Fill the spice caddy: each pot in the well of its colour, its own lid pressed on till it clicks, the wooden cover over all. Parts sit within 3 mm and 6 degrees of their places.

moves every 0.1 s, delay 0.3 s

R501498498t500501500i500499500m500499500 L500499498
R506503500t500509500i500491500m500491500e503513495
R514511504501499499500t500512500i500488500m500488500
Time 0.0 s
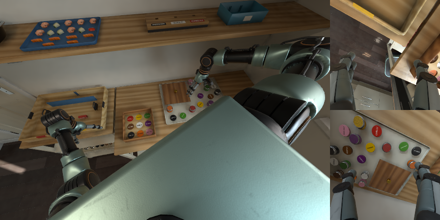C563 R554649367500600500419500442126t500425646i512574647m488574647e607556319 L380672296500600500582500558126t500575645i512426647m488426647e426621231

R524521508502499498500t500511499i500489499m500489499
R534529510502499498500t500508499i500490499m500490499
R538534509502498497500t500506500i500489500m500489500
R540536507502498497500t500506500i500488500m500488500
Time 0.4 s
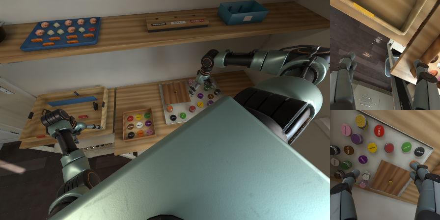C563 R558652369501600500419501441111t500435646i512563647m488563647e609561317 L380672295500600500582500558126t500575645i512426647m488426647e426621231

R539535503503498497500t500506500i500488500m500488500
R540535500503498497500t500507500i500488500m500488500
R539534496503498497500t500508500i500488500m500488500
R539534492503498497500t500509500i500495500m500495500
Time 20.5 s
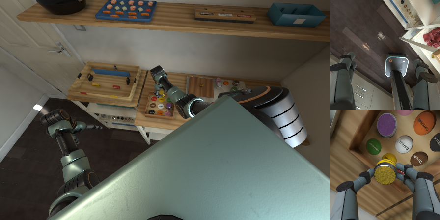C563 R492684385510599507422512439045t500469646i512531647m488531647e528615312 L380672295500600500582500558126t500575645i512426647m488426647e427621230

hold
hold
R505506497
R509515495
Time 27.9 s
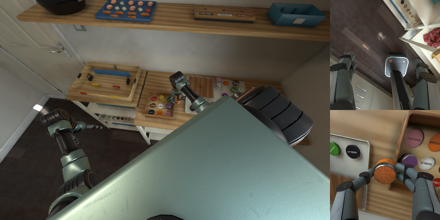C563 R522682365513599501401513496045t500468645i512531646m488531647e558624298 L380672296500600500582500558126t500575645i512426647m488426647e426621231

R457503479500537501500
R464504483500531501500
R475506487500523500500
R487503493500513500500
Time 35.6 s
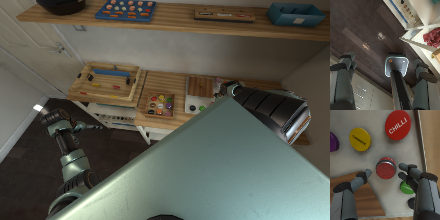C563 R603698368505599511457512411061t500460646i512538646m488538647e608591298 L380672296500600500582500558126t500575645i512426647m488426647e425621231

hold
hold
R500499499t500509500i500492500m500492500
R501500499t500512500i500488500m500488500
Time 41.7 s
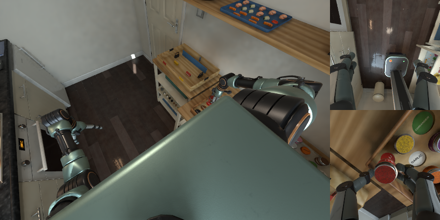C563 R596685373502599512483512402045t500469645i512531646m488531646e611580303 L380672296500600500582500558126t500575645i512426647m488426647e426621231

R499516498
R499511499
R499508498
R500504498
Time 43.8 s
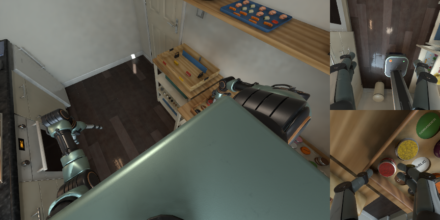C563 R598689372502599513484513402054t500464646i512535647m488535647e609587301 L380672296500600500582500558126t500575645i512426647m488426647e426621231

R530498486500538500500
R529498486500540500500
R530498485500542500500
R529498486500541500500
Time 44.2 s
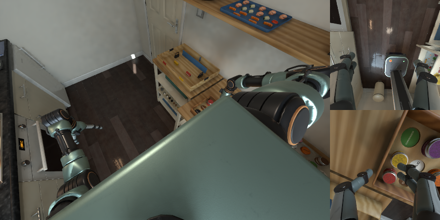C563 R610685367507599511449513415054t500464646i512535647m488535647e613569306 L380672296500600500582500558126t500575645i512426647m488426647e426621231

R529498487500540500500
R529498486500540500500
R528499487500540500500
R523500488500534500500
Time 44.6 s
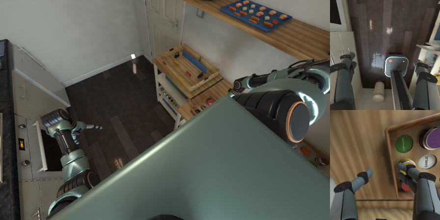C563 R623685362512599505409513461054t500464646i512535647m488535647e613565308 L380672296500600500582500558126t500575645i512426647m488426647e426621231

R518501490500526500500
R510500494500514499500
hold
R499498499500500500500
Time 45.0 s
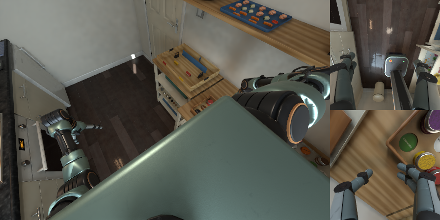C563 R634685357512599498402512514054t500464646i512535647m488535647e614568305 L380672296500600500582500558126t500575645i512426647m488426647e425621231

hold
hold
hold
B498497494
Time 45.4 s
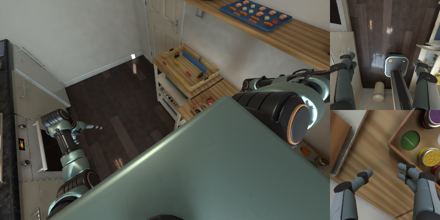C563 R636685356512599497403513522054t500464646i512535647m488535647e614570304 L380672296500600500582500558126t500575645i512426647m488426647e425621231

B495491483
B491484469
B487478456
R505502499 B483473444
B480469435
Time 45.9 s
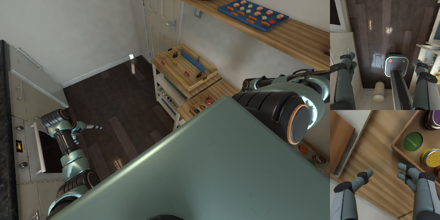C563 R637685357513599497403513522055t500464646i512535647m488535647e616571304 L381672296500600500582500558126t500575645i512426647m488426647e427621231

B478466429
B478464427
B478464426
B477465426
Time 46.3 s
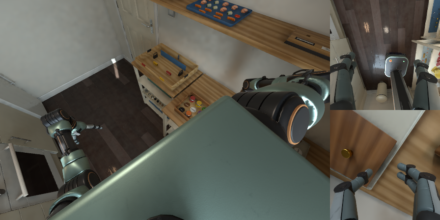C563 R636685356512599497403513522055t500464646i512535647m488535647e615571303 L380672295500600500582500558126t500575645i512426647m488426647e426621230

B479468432
B481471438
B485475448
B488480458
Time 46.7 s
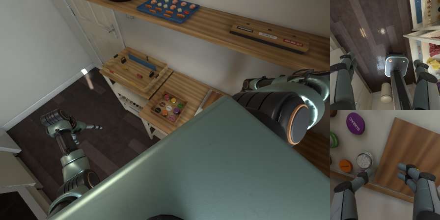C563 R636686356512599497403512522055t500464646i512535647m488535647e614571303 L380672295500600500582500558126t500575645i512426647m488426647e425621230

B492486471
B496493486
hold
hold
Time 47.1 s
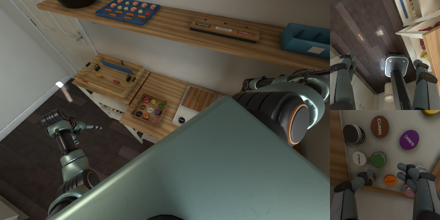C563 R635686356512599497403512522055t500464646i512535647m488535647e613570304 L379671296500600500582501558126t500575645i512426647m488426647e424621231

hold
hold
hold
hold
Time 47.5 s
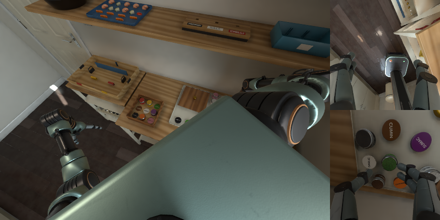C563 R635685357512599497403513522055t500464646i512535647m488535647e614570304 L379672296500600500582500558126t500575645i512426647m488426647e425621231

hold
hold
hold
R499500498i500501500m500501500
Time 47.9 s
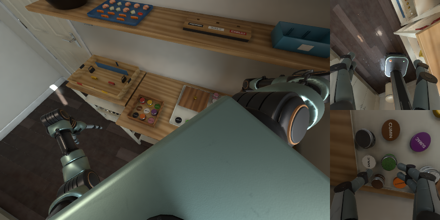C563 R636686357512599497403512522055t500464646i512535647m488535647e614571303 L380671296500600500582500558126t500575645i512426647m488426647e425621231

R498512499t500497500i500504500m500504500
R496525499
R495529499t500497500
R497526498i500501500m500501500
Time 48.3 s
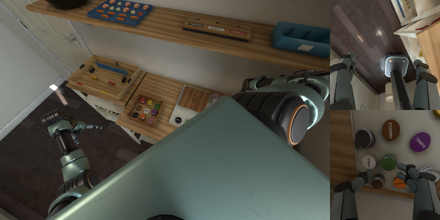C563 R636686357512599497403513522055t500464646i512535647m488535647e615571303 L380672296500600500582500558126t500575645i512426647m488426647e426621231

R498517498
R499509498
R500503499
hold
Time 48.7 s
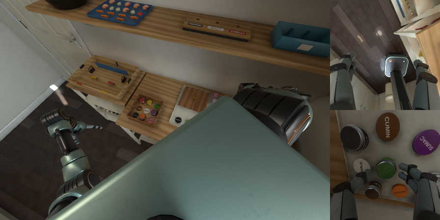C563 R634697357512599497403512522061t500460646i512539647m488539647e608589299 L380671296500600500582500558126t500575645i512426647m488426647e425621231

hold
hold
R501499499t500504500i500496500m500496500
R502500499t500512500i500488500m500488500
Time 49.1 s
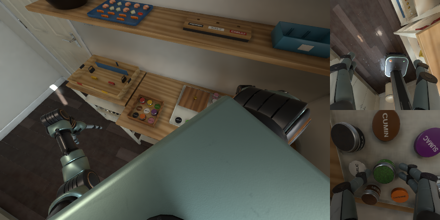C563 R634700357512599497403512522061t500460646i512539647m488539647e606592299 L380672296500600500582500558126t500575645i512426647m488426647e426621231

R501500499t500512500i500488500m500488500
Rt500502500i500498500m500498500
Rt500505499i500498499m500497499
Rt500509497i500495498m500494498
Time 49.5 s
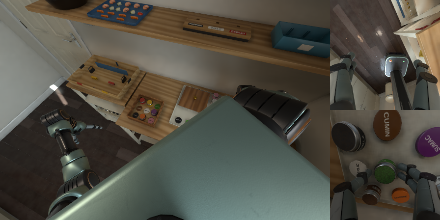C563 R635700357512599497403513522053t500465646i512534647m488534647e606593300 L380672296500600500582500558126t500575645i512426647m488426647e425621231

Rt500511497i500493498m500492498
R500497499t500511498i500492499m500491499
R500490499t500510498m500491498
R499482499
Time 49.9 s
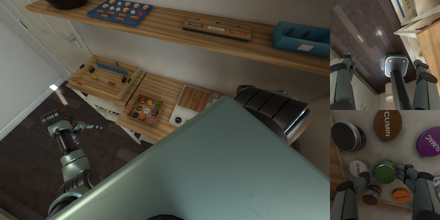C563 R635701357512599497403513522046t500468645i512531646m488531647e606593300 L380672296500600500582500558126t500575645i512426647m488426647e425621231

R491473500501499500500m500491498
R481467500501498500500
R468469501500497500500
R456478501499495501500
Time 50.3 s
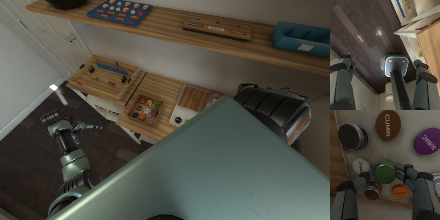C563 R634696357512599498403513522045t500469645i512531647m488531647e609589299 L380672296500600500582500558126t500575645i512426647m488426647e425621231

R448486502499494501500
R445493501499493501500
R445497501500493501500
R447498502500494500500
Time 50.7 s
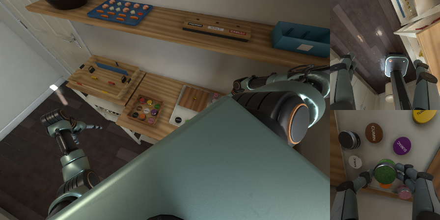C563 R619685358513599498402513516045t500469645i512531647m488531647e614568306 L380672296500600500582500558126t500575645i512426647m488426647e425621231

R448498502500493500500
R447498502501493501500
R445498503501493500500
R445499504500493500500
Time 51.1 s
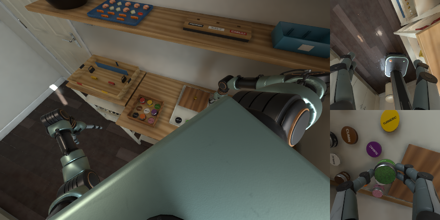C563 R596684359513599499401513506045t500469645i512531647m488531647e613572305 L380672296500600500582500558126t500575645i512426647m488426647e426621231

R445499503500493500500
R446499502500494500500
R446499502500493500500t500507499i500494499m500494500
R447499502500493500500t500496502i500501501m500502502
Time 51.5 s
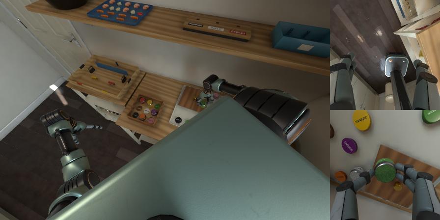C563 R572684361512599501401512495038t500473645i512528646m488528646e606593299 L380672296500600500582500558126t500575645i512426647m488426647e426621231

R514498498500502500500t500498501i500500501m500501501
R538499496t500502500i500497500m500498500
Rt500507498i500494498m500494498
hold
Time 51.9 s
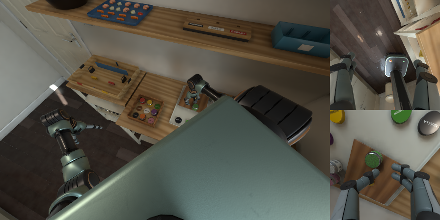C563 R551684363511599501402511487029t500478644i512523646m488523646e588612297 L380672296500600500582500558126t500575645i512426647m488426647e426621231

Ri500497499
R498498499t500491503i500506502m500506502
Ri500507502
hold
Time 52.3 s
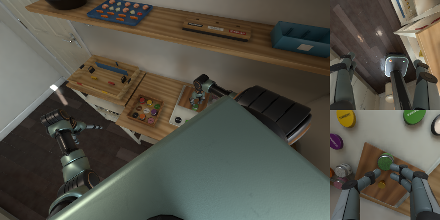C563 R561684362512599501401512491018t500483643i512518644m488518645e595605297 L380671296500600500582500558126t500575645i512426647m488426647e425621231

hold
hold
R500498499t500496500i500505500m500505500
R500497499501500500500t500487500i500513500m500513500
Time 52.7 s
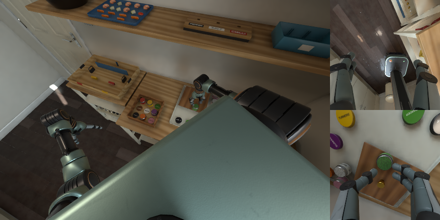C563 R561684362512599501401512491033t500474646i512524646m488524647e597605297 L380672296500600500582500558126t500575645i512426647m488426647e426621231

Rt500487500i500513500m500513500
R500500498
R504510495
R507521493
